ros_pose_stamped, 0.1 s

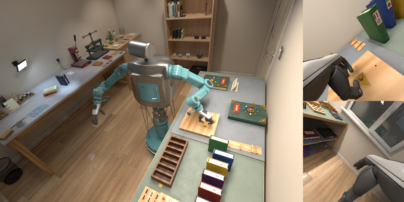R 465 -326 128, 0 0 -100, 100 0 0, 96, tips 15 -12 123, 21 106 124, 4 106 125. L 243 503 50, 1 4 -100, -11 -99 -4, 16, tips 17 -25 107, 17 -69 107, 6 -44 74. Base. Camera 1102 554 1014, -67 -38 -63, -37 92 -15
right_pose: {position: {x: 0.4645, y: -0.3258, z: 0.1283}, orientation: {x: 0.707, y: 0.707, z: 0.000, w: 0.000}}
right_gripper: {position: 0.0960}
right_thumb: {thumb_x: 0.0150, thumb_y: -0.0120, thumb_z: 0.1231}
right_index: {index_x: 0.0212, index_y: 0.1056, index_z: 0.1243}
right_middle: {middle_x: 0.0040, middle_y: 0.1063, middle_z: 0.1253}
left_pose: {position: {x: 0.2428, y: 0.5030, z: 0.0504}, orientation: {x: -0.998, y: 0.053, z: -0.002, w: 0.020}}
left_gripper: {position: 0.0161}
left_thumb: {thumb_x: 0.0168, thumb_y: -0.0250, thumb_z: 0.1068}
left_index: {index_x: 0.0173, index_y: -0.0685, index_z: 0.1074}
left_middle: {middle_x: 0.0061, middle_y: -0.0436, middle_z: 0.0740}
base: {forward: 0.0000, left: 0.0000, turn_left: 0.000}

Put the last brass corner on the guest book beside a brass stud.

right_pose: {position: {x: 0.4643, y: -0.3260, z: 0.1285}, orientation: {x: 0.707, y: 0.707, z: 0.000, w: 0.000}}
left_pose: {position: {x: 0.2471, y: 0.5016, z: 0.0444}, orientation: {x: -0.998, y: 0.052, z: -0.002, w: 0.020}}
left_gripper: {position: 0.0112}
left_thumb: {thumb_x: 0.0178, thumb_y: -0.0300, thumb_z: 0.1058}
left_index: {index_x: 0.0183, index_y: -0.0635, index_z: 0.1074}
left_middle: {middle_x: 0.0066, middle_y: -0.0436, middle_z: 0.0742}
base: {forward: -0.0001, left: 0.0001, turn_left: 0.000}
